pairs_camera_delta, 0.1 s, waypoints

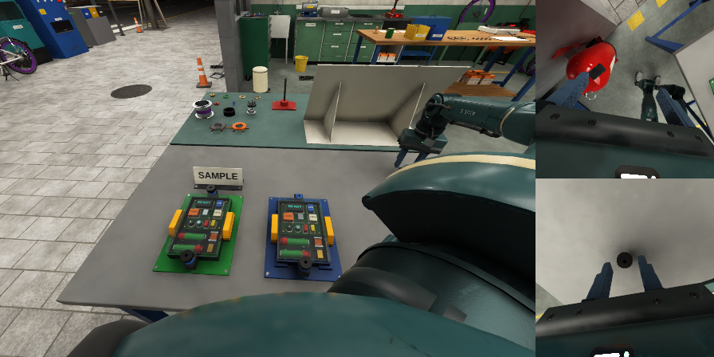R 473 -46 680, -1 72 69, -95 -21 21, 42. L -568 185 156, 0 72 69, 80 -42 43, 110. Base. Head -37 44. Camera 479, 0 -72 -69

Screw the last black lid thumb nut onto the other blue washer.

R: position x=+0 y=+12 z=+12 rotation rx=+0.0 ry=+0.0 rz=-0.7 | base forward=+0 left=+1 turn_left=+0.0 | head pan=+0.5 tilt=-0.2
